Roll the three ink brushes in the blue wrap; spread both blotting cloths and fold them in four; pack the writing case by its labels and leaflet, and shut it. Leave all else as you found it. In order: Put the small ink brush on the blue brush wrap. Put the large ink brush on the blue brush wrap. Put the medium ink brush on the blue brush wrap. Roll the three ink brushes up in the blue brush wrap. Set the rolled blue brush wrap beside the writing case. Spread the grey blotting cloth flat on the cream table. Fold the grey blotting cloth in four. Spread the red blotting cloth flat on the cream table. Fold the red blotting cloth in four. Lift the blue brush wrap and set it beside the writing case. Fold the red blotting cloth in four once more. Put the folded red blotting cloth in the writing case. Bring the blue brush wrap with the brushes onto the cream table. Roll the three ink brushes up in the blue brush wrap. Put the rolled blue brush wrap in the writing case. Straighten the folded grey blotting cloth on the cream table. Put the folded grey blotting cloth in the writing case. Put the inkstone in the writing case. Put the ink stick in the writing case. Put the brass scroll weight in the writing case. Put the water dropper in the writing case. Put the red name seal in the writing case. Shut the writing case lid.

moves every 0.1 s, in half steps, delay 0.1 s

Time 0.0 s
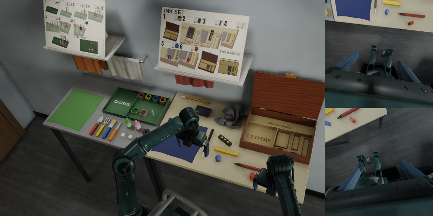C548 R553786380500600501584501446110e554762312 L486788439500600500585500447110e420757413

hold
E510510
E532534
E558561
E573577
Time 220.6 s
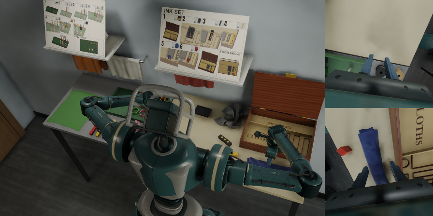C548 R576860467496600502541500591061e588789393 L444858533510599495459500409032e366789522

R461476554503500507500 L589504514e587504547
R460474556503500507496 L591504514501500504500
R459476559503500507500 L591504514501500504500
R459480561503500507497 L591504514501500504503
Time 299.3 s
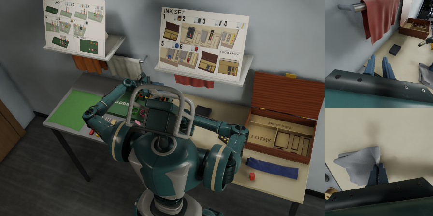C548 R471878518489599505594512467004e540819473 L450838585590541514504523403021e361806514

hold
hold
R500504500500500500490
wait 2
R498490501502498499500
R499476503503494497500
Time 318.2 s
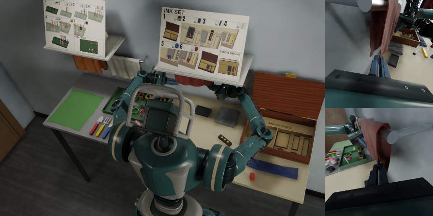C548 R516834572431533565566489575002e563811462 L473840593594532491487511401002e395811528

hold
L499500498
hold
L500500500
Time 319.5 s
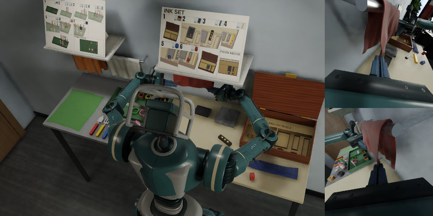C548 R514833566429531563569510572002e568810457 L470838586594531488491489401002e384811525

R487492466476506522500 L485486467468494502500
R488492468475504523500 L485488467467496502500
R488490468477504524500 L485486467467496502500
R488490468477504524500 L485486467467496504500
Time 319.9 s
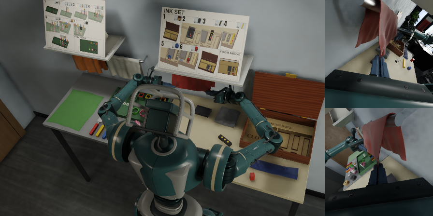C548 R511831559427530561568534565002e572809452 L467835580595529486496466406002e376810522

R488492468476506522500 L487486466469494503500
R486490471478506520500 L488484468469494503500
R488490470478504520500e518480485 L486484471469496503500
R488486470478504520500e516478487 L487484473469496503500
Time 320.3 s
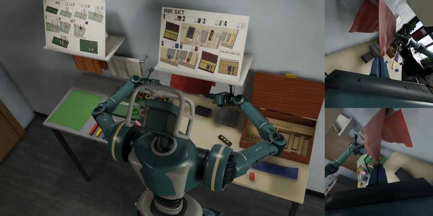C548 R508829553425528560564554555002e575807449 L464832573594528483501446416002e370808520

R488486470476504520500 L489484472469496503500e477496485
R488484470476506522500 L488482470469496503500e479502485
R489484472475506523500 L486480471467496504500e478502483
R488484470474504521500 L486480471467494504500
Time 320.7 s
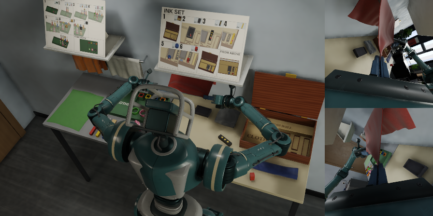C548 R506826547423527558556571541002e579803445 L461828567594527480506428430002e365807517

R488482470476504520500e511494483 L487480473470494505500
R488484470477504518500e511494483 L488480470470496505500
R490482469479504517500e512488482 L488478470472496505500
R488482468479504517500e512486482 L486480471474496504500
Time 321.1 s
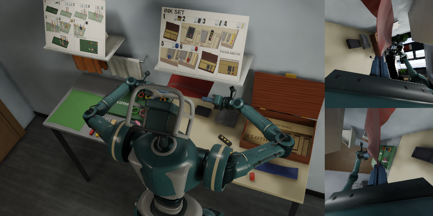C548 R504823541421526556547585526002e581801442 L459824561594526478511415448002e360804514

R488482468480504514500e511488483 L486482469476496505500
R487482466481502512500e511488483 L484480465477498507500
R487480462481502512500 L484478463479498506500
R483480457481502512500 L482478460480496508500
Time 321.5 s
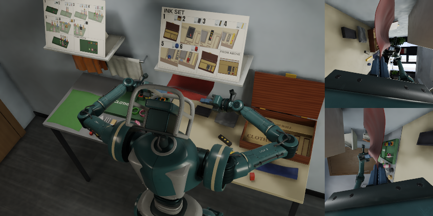C548 R501819534420526555538592512002e583798438 L456820554594526476516408464002e354800510

R483478457480504510500 L481478458480496508500
R483478455480504508500 L481476456481498507500
R483478457481504507500 L481478458482498509500
R485482461483502507500 L483480462484496508500
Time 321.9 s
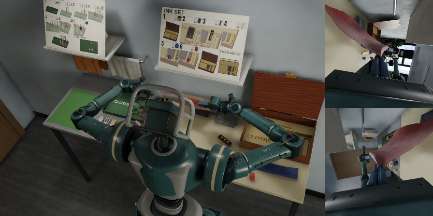C548 R497814525420528553532595498002e586790434 L452815545593528475522405477002e348794505

R486484465487502505500 L484482465488496507500
R489488472488502503500 L487486473490498506500
R492490480492502501500 L490490480493500505500
R497494488494500502500 L494494491496500501500
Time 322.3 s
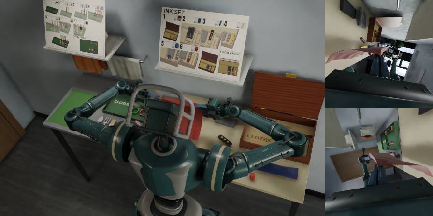C548 R495811518420530552529595489002e587783432 L449811538592530474527405487002e344790501

hold
R502500499500500500500 L500500500
R501500502
hold
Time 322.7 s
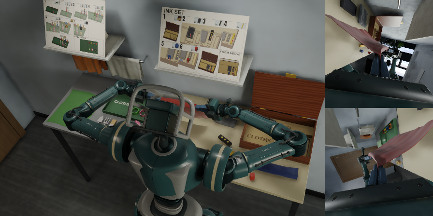C548 R494811517420530551528595487002e587783432 L449811538592530474528405487002e344789500

hold
hold
hold
hold
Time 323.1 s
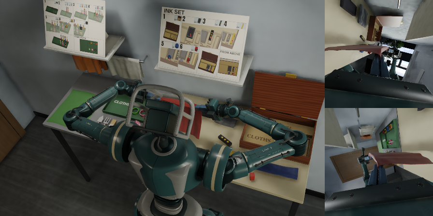C548 R494811517420530551528595488002e587783432 L449811538592530474528405487002e344789500

hold
hold
hold
hold
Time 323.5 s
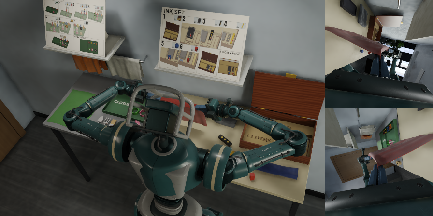C548 R494811517420530551528595488002e587783432 L449811538592530474528405487002e344789500

hold
hold
hold
hold
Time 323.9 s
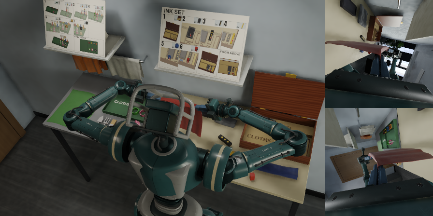C548 R494811517420530551528595488002e587783432 L449811538592530474528405487002e344789500

hold
hold
hold
hold
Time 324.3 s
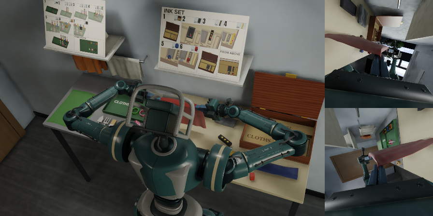C548 R494811517420530551528595488002e587783432 L449811538592530474528405487002e344789500

hold
hold
hold
hold
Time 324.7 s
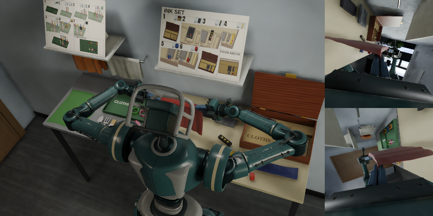C548 R494811517420530551528595488002e587783432 L449811538592530474528405487002e344789500

hold
hold
hold
hold
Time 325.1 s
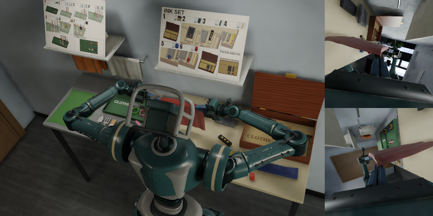C548 R494811517420530551528595488002e587783432 L449811538592530474528405487002e344789500

hold
hold
hold
hold
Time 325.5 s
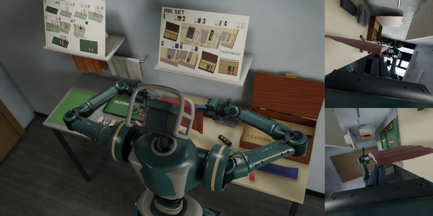C548 R494811517420530551528595488002e587783432 L449811538592530474528405487002e344789500

hold
hold
hold
hold
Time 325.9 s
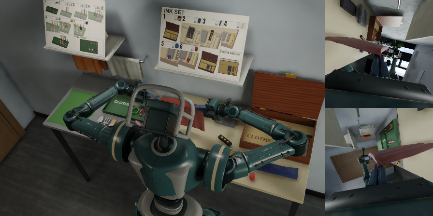C548 R494811517420530551528595488002e587783432 L449811538592530474528405487002e344789500

hold
hold
hold
hold
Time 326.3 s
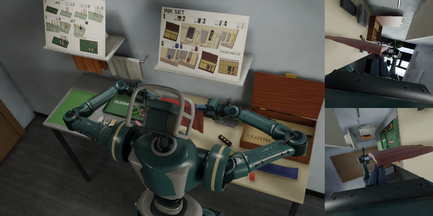C548 R494811517420530551528595488002e587783432 L449811538592530474528405487002e344789500

hold
hold
hold
hold
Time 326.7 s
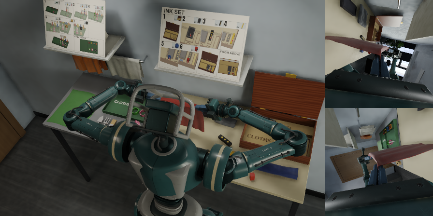C548 R494811517420530551528595488002e587783432 L449811538592530474528405487002e344789500

hold
hold
hold
hold
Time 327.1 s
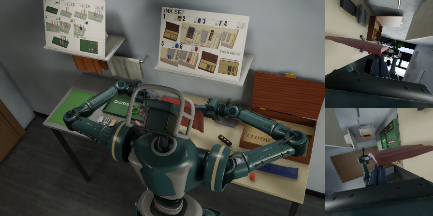C548 R494811517420530551528595488002e587783432 L449811538592530474528405487002e344789500

hold
R506502509 L504502509
R510506520501500502500 L508506520
R514508529501502504500 L512508530499498498500
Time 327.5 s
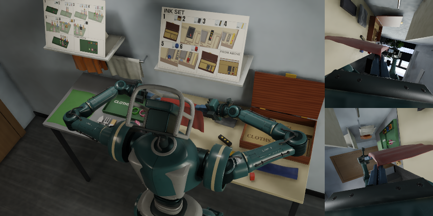C548 R495811518420530551528595488002e587785433 L449811539592530474528405487002e345791502

R517510532501502504500 L514508535499498496500
R519510538501502504500 L515508539
R520510541501502504500 L519510542499498498500
R521512543502502506500 L519512544499498498500e528516528
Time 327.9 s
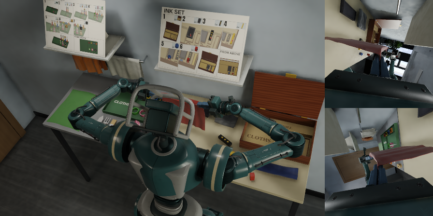C548 R498813526419528552526596489002e585791436 L453813546592528474526404488002e350796507

R523512543504502505500 L519512544499496496500
R523514543504502505500 L517512545
R521514543 L517514543499498498500
R520514540501502504500e485534517 L516514541499498498500
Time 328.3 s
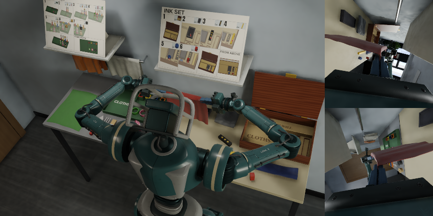C548 R502816534419524554522597490002e583799439 L457816555593526475524404489002e357800513

R518514536501504504500e484540513 L515514539499496496500
R516516530501504504500 L512516532
R515516526 L510516526e527524513
R512516519 L508518520
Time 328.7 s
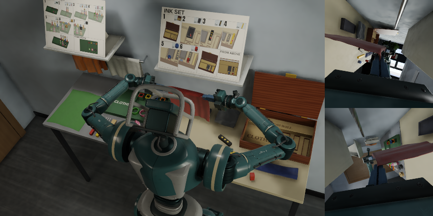C548 R505819542419521555520598491002e579805442 L460819562594524476522403490002e363804517

R507518512 L503520514
R503520503 L500520504
R501522497499500498500 L497522499501500502500
R500526494498498494500 L496526495501502504500
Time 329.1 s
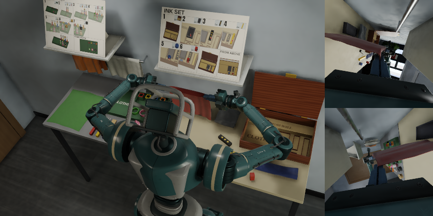C548 R506823544419521555520598491002e578808443 L461823564594524476522403490002e365807517

R498528490497498493500 L494530491502502506500
R497530488494496491500 L493532488503502507500
R494532485494496490500 L490532487504504509500
R493534481494496490500 L489534483502504510500
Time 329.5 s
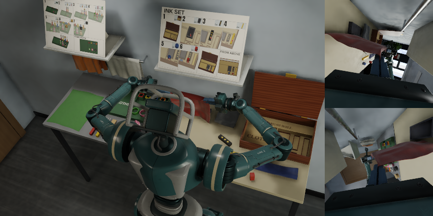C548 R506829542419527552525596489002e578808443 L460829562592528475526404488002e364807516

R491536478494496490500 L488534479503504512500
R489536472493496488500 L487536473503504514500
R487536466490496487500e509480496 L486536469503504514500
R485538463490494487500e510474498 L482540464503506514500
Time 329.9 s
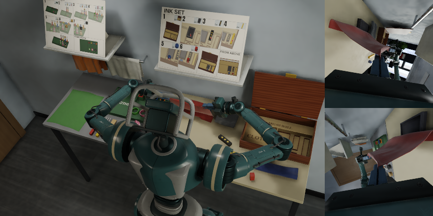C548 R503837537420536549533593486002e579806442 L458837558589537472534407485002e362807514

R482538460490494485500e508476499 L480540459504506516500
R481538458490494485500e507474502 L480540459505506517500
R481538456490494485500 L480538459505506517500
R481540458490494485500 L480538459505506517500
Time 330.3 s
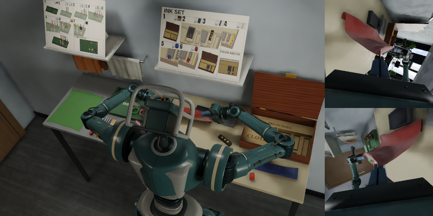C548 R500845528423547542543588481002e581801442 L454845549583547470543412481002e357805511

R482540460490496485500 L480538460505504517500
R483538462489496483500 L481538462505504517500
R484536463487494484500 L482538464505506519500
R482538464487494484500 L484540463504506520500
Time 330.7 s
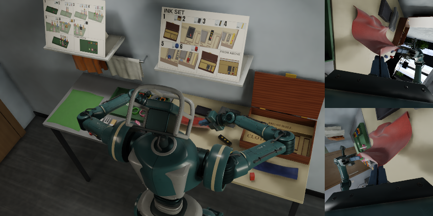C548 R496853520427559536553581476002e581795445 L450853541575558469553419476002e354803509

R481540462487494484500 L484538463504504520500
R483538462487496484500e485464534 L481538462504504520500
R483536462487496484500 L482536464504504522500
R484536463487496484500 L484536465504504522500
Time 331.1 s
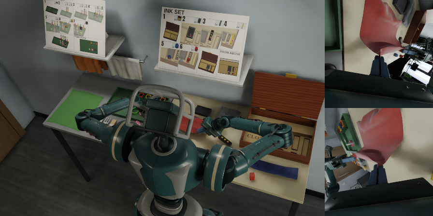C548 R492861512433569528563572471002e578789451 L446861533565569468563428472002e352802508

R486536465487496484500 L485534467505504519500
R487532466489496483500 L483532468505504517500
R486528469489496483500 L484528470503504518500
R487526473490498485500e477488528 L485526472504502520500e501494504
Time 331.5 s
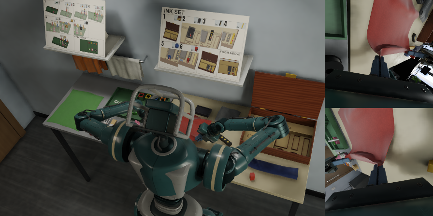C548 R489867505441579520572562468002e573783459 L443868526554578469571438468002e352801507

R489524472490498485500e482504520 L487524473505502519500e501494504
R489524472490498485500e482506520 L487524473507502517500
R489522472490498485500 L487524473505502517500
R490522474490498485500 L488522475505500517500
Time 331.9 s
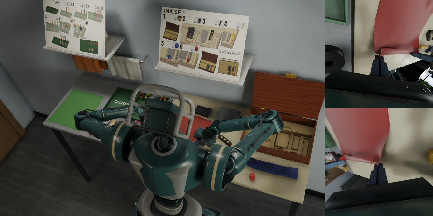C548 R486873500450585513578551465002e569784463 L441873520543586471578449464002e352801507

R491518478492498486500 L489518478504500516500
R493514483493500488500 L490514485503500512500
R497510486494500491500 L492510490504502509500
R499506492 L496506495
